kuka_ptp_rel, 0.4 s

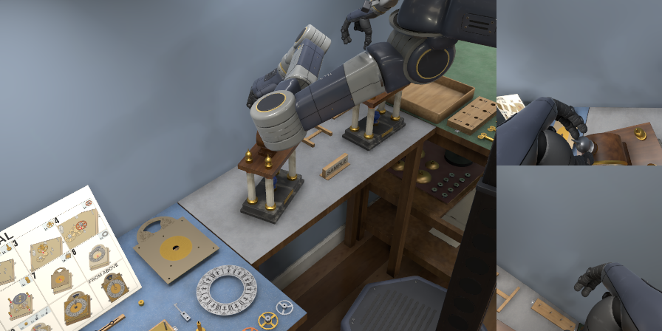R joints 75 83 -104 119 42 -64 68, 448 -280 1133, 0 0 -100, 98 -18 0, 56, tips 15 11 125, 24 82 125, 6 82 125, -10 40 66, -22 39 59. L joints 48 72 -97 115 34 -94 93, 464 190 1132, 0 0 -100, -89 -45 0, 26, tips 15 -26 125, 24 -68 125, 7 -67 125, -10 -41 65, -21 -39 60. Torso joints 794. Base. Camera -210 1108 1889, 49 -60 -63, -80 -59 -7

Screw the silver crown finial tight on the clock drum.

R: GRIP(56.8)
L: PTP_REL {A1 1.11, A2 0.44, A3 -0.18, A4 0.93, A5 0.33, A6 1.91, A7 -2.51}
L: GRIP(14.2)
L: SET_thumb({thumb_x -1.0, thumb_y -7.4, thumb_z 0.0})
L: SET_index({index_x 0.0, index_y 6.0, index_z 0.1})
L: SET_middle({middle_x 0.0, middle_y 6.0, middle_z 0.1})
